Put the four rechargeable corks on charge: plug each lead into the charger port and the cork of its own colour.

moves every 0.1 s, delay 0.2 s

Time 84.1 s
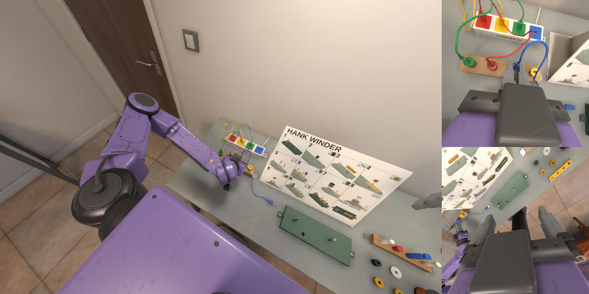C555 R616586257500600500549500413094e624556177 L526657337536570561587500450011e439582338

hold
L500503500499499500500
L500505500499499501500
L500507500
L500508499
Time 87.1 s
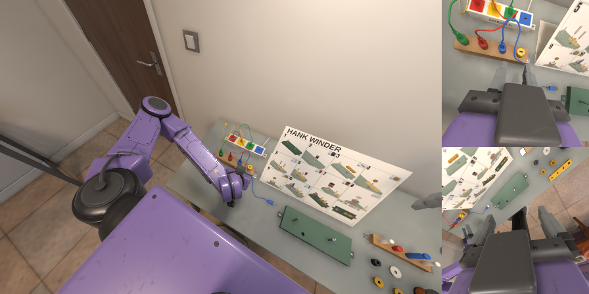C555 R616586257500600500549500413094e624556177 L529651318534574558589495454036e448585339

L519504482467478489500e496508498
L519504482466477489500e493510498
L520504482466477489500e490511498
L521505483466477489500e490512497
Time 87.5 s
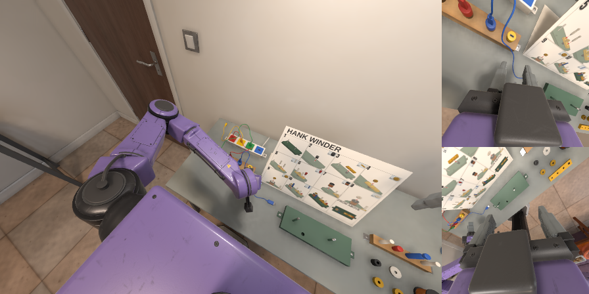C555 R616586257500600500549500413094e624556177 L536652311531587540595476480036e454588339

L521504483466478489500e490512496
L521504483466478489500e488514496
L521504483466478489500e487516495
L521504483466477489500e487518494
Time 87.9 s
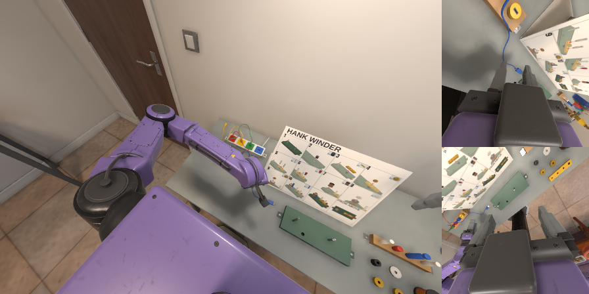C555 R616586257500600500549500413094e624556177 L543654305534593514592464515036e451592338

L521504483466477489500e487520492
L521505484466477489500
L521506484466477489500
L520508486466477489500
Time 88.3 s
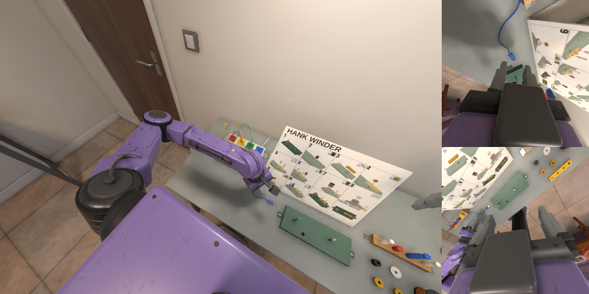C555 R616586257500600500549500413094e624556177 L549655301543590493582465546036e448597336

L519509487466477489500
L518510488466477489500e485527485
L516513490468478490500e486528483
L512519492476484492500
